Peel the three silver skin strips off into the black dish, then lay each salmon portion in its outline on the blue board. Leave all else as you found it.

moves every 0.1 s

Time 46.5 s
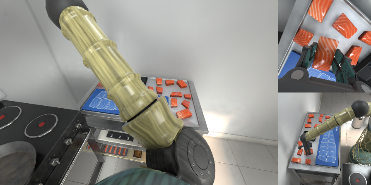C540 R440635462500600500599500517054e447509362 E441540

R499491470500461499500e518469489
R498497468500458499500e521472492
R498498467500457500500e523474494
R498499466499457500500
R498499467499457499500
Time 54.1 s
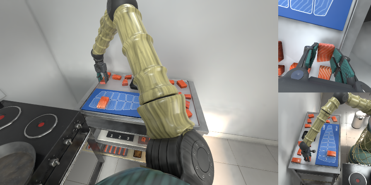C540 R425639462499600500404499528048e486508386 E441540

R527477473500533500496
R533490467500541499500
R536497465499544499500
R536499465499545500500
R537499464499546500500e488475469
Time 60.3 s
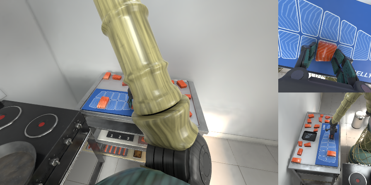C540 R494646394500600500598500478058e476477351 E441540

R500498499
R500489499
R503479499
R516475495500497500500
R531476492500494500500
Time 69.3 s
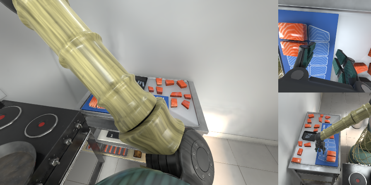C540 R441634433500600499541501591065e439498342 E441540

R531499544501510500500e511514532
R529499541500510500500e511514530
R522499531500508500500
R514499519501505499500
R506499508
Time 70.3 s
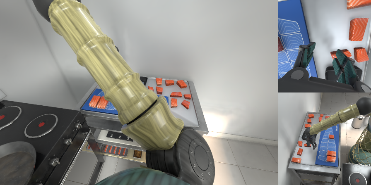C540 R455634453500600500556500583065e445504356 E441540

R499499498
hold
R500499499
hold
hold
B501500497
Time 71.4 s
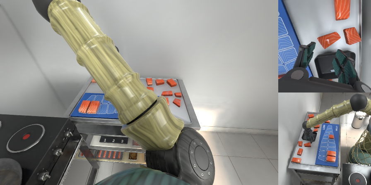C540 R455634453501600500556499583065e443504354 E441540

B520499437
R500500500 B521499431
R501500500 B523498426
B524498424
R501500500500501501500 B523498426
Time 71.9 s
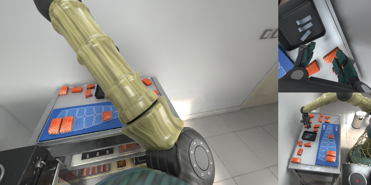C540 R456634453500600500556500583065e443504354 E441540

B522498428
B522498432
B520499439
R498499499 B517499447
B514499455
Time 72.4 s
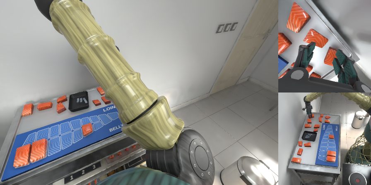C540 R456634453500600500556500583065e444504355 E441540

B510499466
R499499498 B506499479
B503500491
R497499498500499499500
hold
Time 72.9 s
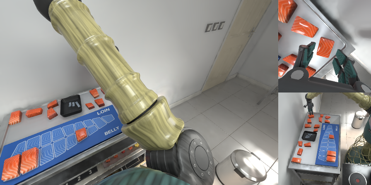C540 R455634453500600500556500583065e445504356 E441540

hold
hold
E507501
E529505
E562510
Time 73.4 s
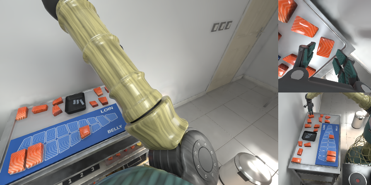C540 R469634455500600500561500579065e453504360 E445541

E592515
E609517
E606517
E583513
E550508
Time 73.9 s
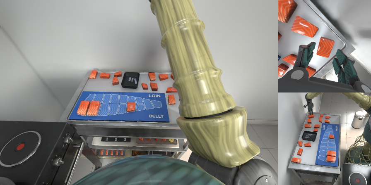C545 R583633442500600500592500539065e522503367 E474546

hold
hold
hold
hold
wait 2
R500515499500499500500
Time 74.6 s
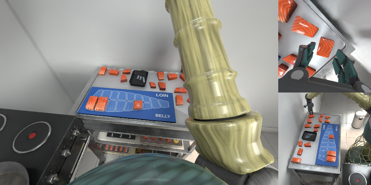C545 R594632438500600500594500534065e529502366 E477546

R502530499
R502532500e507516511
R501525500e503513509
R499516499e502509506
R499510499
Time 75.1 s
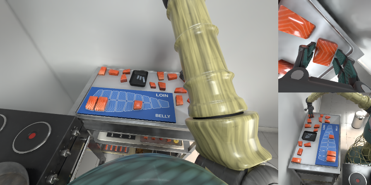C545 R594647438500600500594500535065e532510371 E477546

R499506499
R499502500500500500486
hold
R500499499
R500499499501500500494
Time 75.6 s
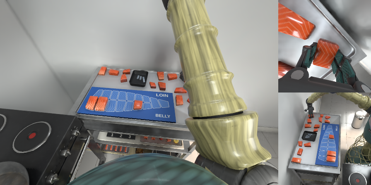C545 R594648438500600500594500535053e532510372 E477546

hold
hold
R500497500
R500483500500500500508
R497468499500499500500e492484489
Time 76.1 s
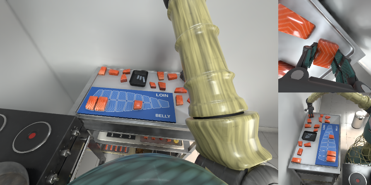C545 R594645437500600500594500535052e532508370 E477546

R484463494500492500500e485477483
R470467490500485500500
R454479486499477499500
R443490483499471499500e476476475
R437497482500468500500e476479475
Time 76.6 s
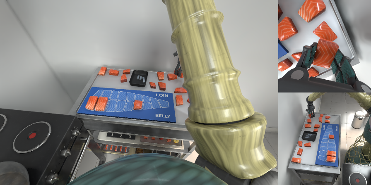C545 R575632432501600500577499564052e521494358 E477546

R436499481500468501500e480480476
R436499481499468500500e482482477
R437499481499468500500e484484478
R437500481499468501500e484486479
R437499481500468501500e485487480
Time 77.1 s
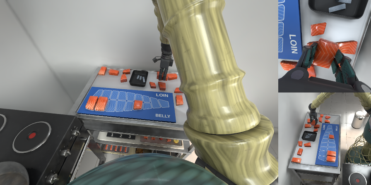C545 R540632422500600500525500597052e510485345 E477546

R437499481500468500500
R437499481500468500500
R436500482499468501500e487493484
R436499482499468501500e485495484
R437500481500468500500e486496486
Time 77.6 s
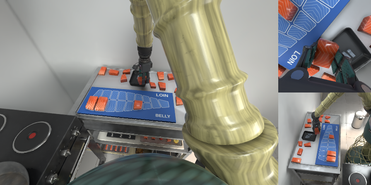C545 R505632412500600500464500593052e501480335 E477546

R437500481500468500500e487497487
R437499482499468501500e487499489
R437499482499468501500e486500490
R437499482500468501500e487501492
R437500482500468500500e489503495
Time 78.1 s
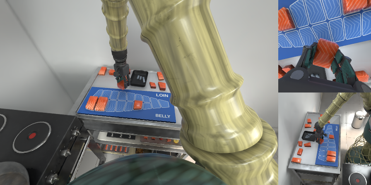C545 R470632401500600500416500555052e492480328 E477546

R438501482500469500500e497505503
R442502483499471501500e498506506
R457505487499478501500e499507509
R473507492500486501500e504507512
R487505497500494501500e506504510
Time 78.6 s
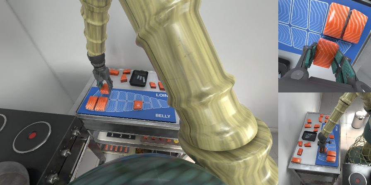C545 R444634394501600500401501511052e490484331 E477546

Re504501505
hold
R500499499500500500500
R500501499
R500512500500499500500
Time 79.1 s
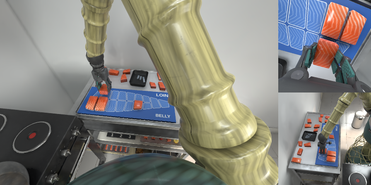C545 R443635393500600500400500510052e490484332 E477546

R500524499500498500500
R499525499
R499517500
R500508499
R500503499500500500511
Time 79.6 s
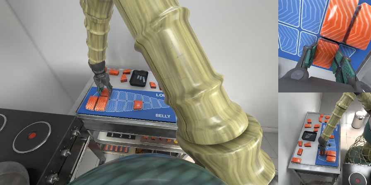C545 R443645393500600500400500508052e488490337 E477546

R500501500500500500500
hold
hold
R501497499
R500486499e501491491
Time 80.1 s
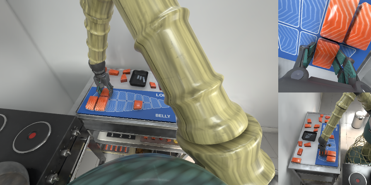C545 R443645393500600500400500508063e488490337 E477546

R501474502500502500500
R508473513500511500500
R516480527500522500500
R524490542500533500500
R528496551500540500520e496512511
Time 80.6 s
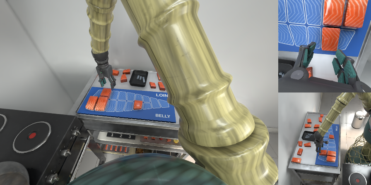C545 R449634404500600500408500538063e490486335 E477546

R530498553500542500500e493517513
R530499553501542500500e493520515
R530503552501542500500e493523518
R528507548501538500500e493525520
R519511535501527500500e494522517
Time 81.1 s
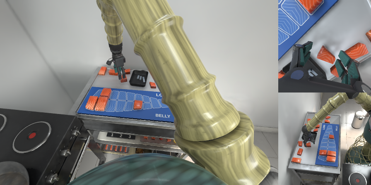C545 R466635433500600499462501593084e488498344 E477546

R511514520501516500500
R505509508501507500500
hold
hold
hold
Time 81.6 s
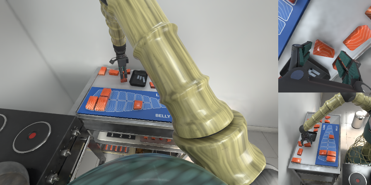C545 R469639438500600500476500597083e487502348 E477546

R500505500
R500511501500499499500
R500517501
R500519501
R500517500
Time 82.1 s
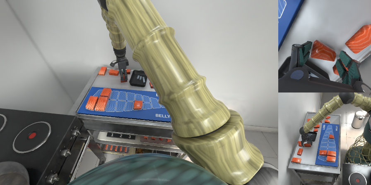C545 R469645439501600500476500597083e486506351 E477546

R500512499
R500506499
R500502500500500500487
hold
hold
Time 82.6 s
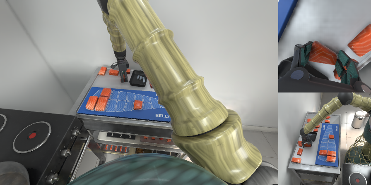C545 R469649439500600500476500597075e486508352 E477546

hold
R500498499
R500484499e500491493
R498468498500501500496e500482485
R488462488501503500500
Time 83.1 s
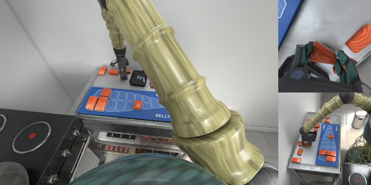C545 R469642438500600500476500597073e486504349 E477546

R477468476500506500500e496475476
R464481464500509500500e497477478
R457492456500511500500e499481481
R454499452499512500500e501485485
R452500452499512501500e502488489
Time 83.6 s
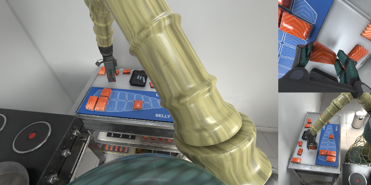C545 R449633418501600501493499600072e484493337 E477546

R453500453499512501500e502491491
R456502455499511501500e500494494
R466505466500508501500e496499495
R479507478500505500500e495502498
R490505490499503500500
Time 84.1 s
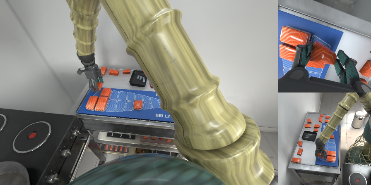C545 R429635398501600501511499599072e482490333 E477546

hold
hold
hold
R500500500
hold
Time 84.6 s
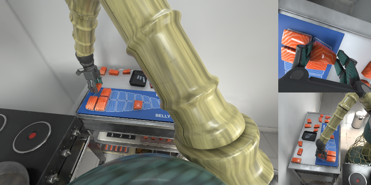C545 R428635397500600500512500599072e482491333 E477546

R501500500
R501500500
hold
hold
R500513499
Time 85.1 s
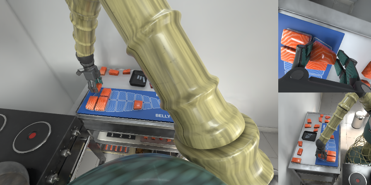C545 R428636397500600500512500599072e482491333 E477546

R500524499
R500525499
R500517500
R501509499
R500503499500500500510
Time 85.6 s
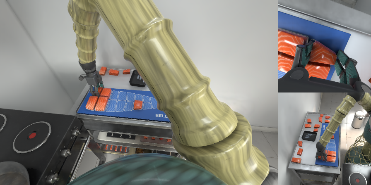C545 R428645397500600500512500599073e479497337 E477546

hold
hold
hold
R501497499
R500486500
